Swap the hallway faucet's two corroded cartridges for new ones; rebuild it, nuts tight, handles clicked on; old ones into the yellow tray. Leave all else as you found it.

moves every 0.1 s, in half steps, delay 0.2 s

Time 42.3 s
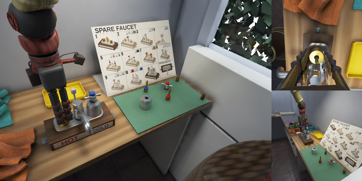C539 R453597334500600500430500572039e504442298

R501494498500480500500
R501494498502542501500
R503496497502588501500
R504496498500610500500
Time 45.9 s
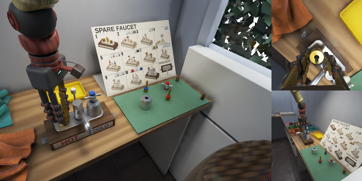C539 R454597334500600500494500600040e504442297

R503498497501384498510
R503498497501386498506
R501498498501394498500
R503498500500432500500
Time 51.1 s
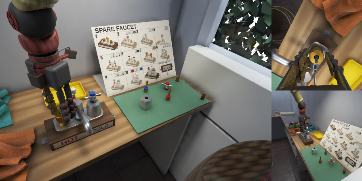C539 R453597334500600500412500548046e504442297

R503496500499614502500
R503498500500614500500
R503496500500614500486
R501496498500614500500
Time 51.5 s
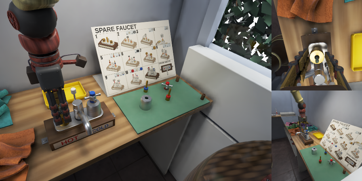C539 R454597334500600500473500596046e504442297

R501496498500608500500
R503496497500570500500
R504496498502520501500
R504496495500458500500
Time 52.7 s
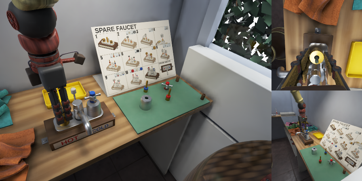C539 R453597334500600500430500571039e505442297

R501496498500482500500
R501496498500540500500
R501496498500586500500
R503496497500610500500
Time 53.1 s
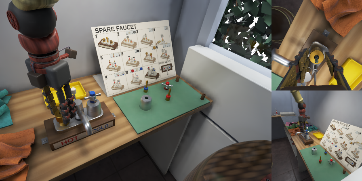C539 R454597334500600500409500542045e504442297

R504496498502614501500
R504496498502614501500
R503496500499614502487
R501496498499614502500
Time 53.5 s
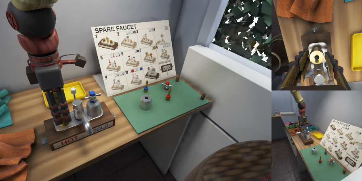C539 R454597334500600500473500596045e505442297

R503496500499608502500
R503496497500570500500
hold
hold
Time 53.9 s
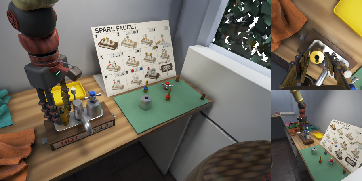C539 R454597334500600500542500591042e505442297

hold
hold
hold
R503496497500454500490
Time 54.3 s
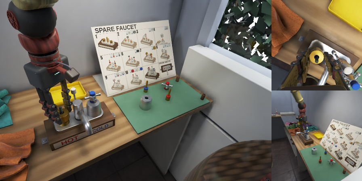C539 R454597334500600500543500590040e505442297

R503496497500410500500
R503496497500386500500
R503496497500384500500
R503498497500384500500
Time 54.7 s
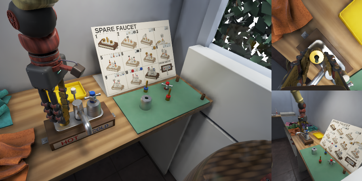C539 R454596334500600500495500600039e505442297

R503498497501384498510
R503498497501386498507
R503498497500394500500
R503498497500430500500
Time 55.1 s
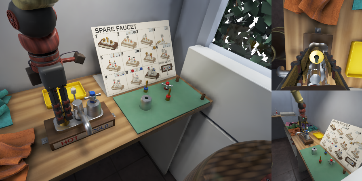C539 R454596334500600500423500564039e505442297

R501496498500480500500
R501496498500540500500
R503494500502586501500
R504496498502610501500
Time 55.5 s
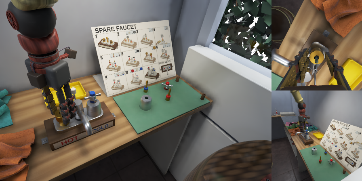C539 R453596334500600500412500548046e504442297

R504496498499614502500
R503496500499614502500
R503496500500614500486
R501496498500616500500
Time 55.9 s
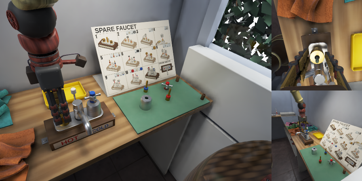C539 R454596334500600500463500593046e505442297

R501498498500608500500
R501496498500568500500
R504496498500518500500
R504496498500460500500
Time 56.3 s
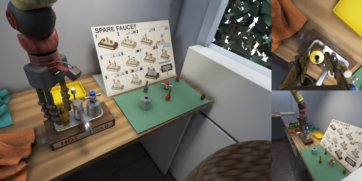C539 R453597334501600500541500591042e504442297

R503496497500414500500
R503496497500390500500
R503496497500386500500
R503496497500386500490
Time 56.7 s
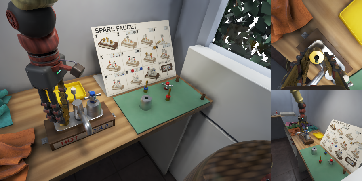C539 R453596334501600500504500600040e505442297

R503496497500386500500
R503496500500386500500
R503496500500392500500
R501494498500430500500
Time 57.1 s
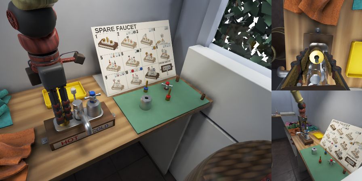C539 R454596334500600500430500572039e505442297

hold
R501492498
R504492498502500501500
hold
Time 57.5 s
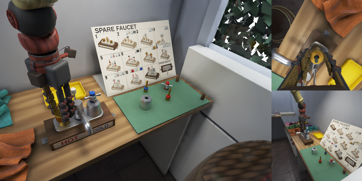C539 R453596334500600500407500538039e505441297

hold
hold
R501476498
R501454498
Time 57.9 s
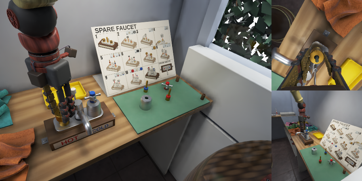C539 R454596334500600500407500538039e505441297

R501436498500500500500
R505432497
R507426501500504500500
R511422506500510500500
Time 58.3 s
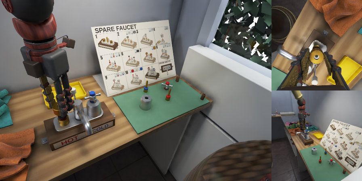C539 R454585334500600500407500538039e509435294

R523424519498516499500
R538430533498520499500
R558452552500524500500
R572472566500524500500
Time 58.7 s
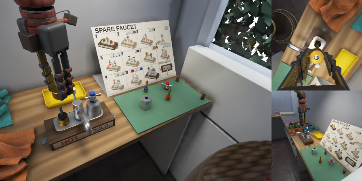C539 R458571338500600500412500547039e518427291

R583496572501524498500
R582510574501522498500
R580526570501520498500
R578536569501520498500
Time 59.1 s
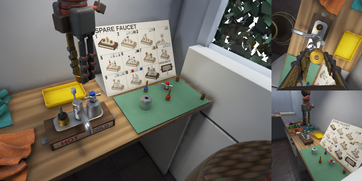C539 R471568350500600500420500560039e524425295

R575546566501518498500
R572554564501518498500
R567564560503518500500
R561572555503518500500
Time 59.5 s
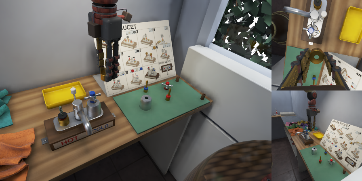C539 R486577365500600499429501570039e528429305

R553582546503518500500
R542588537503518500500
R531590525503516500500
R520582516500512500500
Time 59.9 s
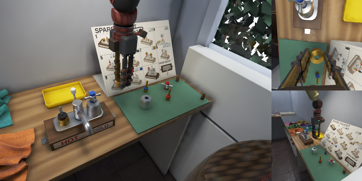C539 R499595377500600500440500580039e530441320

R512568507502510501500
R506556502502508501500
R503540497
R503524497
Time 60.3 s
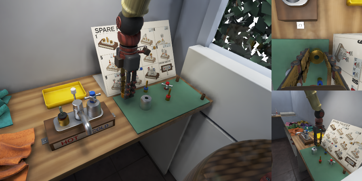C539 R502609379500600500446500584039e529450327

R501510498
hold
hold
R501498498500500500510
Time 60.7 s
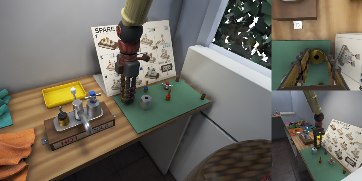C539 R502614379500600500447500585039e528455329

R501498498500500500509
hold
hold
hold
hold
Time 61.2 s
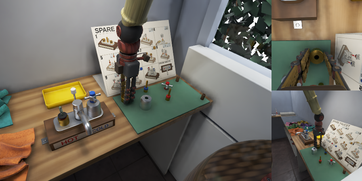C539 R502614379500600500447500585041e528455329

hold
hold
hold
R503476500
R501454498500500500492
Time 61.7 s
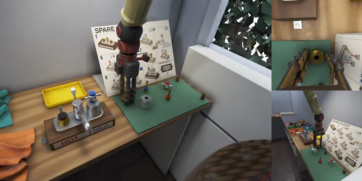C539 R502614379500600500447500585048e528455329

R499426492
R497414475
R487404459
R477408443
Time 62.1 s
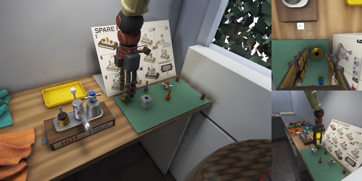C539 R501602377500600500447500585046e530445323

R466416431
R457426426
R448436422
R441442421
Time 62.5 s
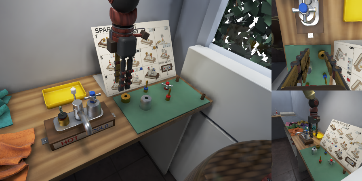C539 R494585365500600501447500585040e530432309

R432450422
R425458424
R418470426
R413480432
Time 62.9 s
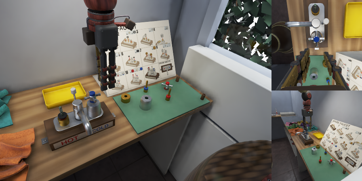C539 R480575349501600501447500585040e527426297

R409496441499500502500
R409514450
R424538464
R445556476
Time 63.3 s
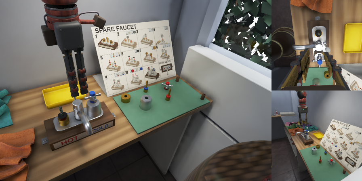C539 R462574337501600501447500585040e518427291

R470566486
R488564493
R500558497
R501552498
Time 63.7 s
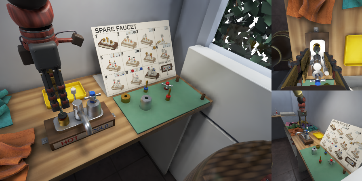C539 R453586334501600500447501585040e509436294

R503542497
R503532497500500500482
R500514500
hold
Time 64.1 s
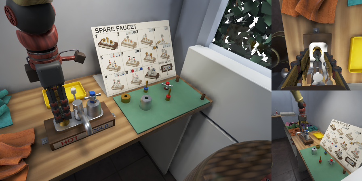C539 R454595334501600500447500585040e505441296

R504496498
hold
hold
hold
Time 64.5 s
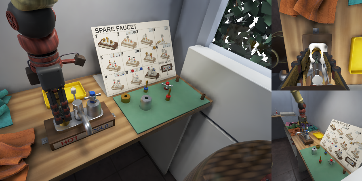C539 R454597334501600500447500585032e504442297

hold
hold
R501498498502500501496
hold
hold
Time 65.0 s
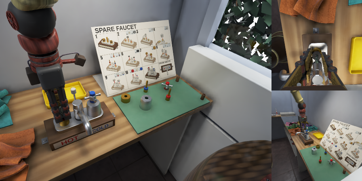C539 R453597334501600500447500585025e504442297

R504478498
R504458498
R503440500
R504434498
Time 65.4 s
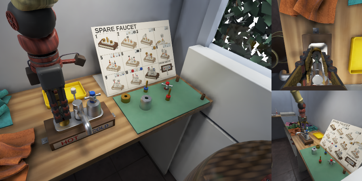C539 R453595334500600501447500585025e506439296

R506428499
R512424502
R527426511
R548434521
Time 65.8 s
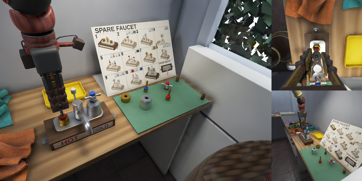C539 R454581334500600501447499585025e512431292

R572454532
R589476539
R597498542
R597514542
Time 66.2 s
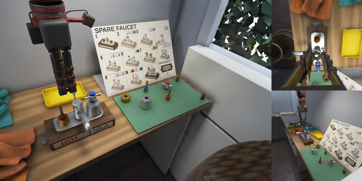C539 R465570339499600500447499585025e523424291

R594530543
R590538542
R588550538
R583556537501500498500
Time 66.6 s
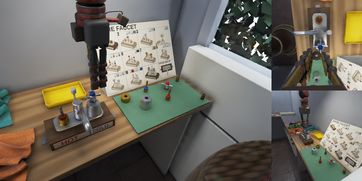C539 R484574348499600500447500585025e530425297

R578566535
R570576531
R558584527
R548588521
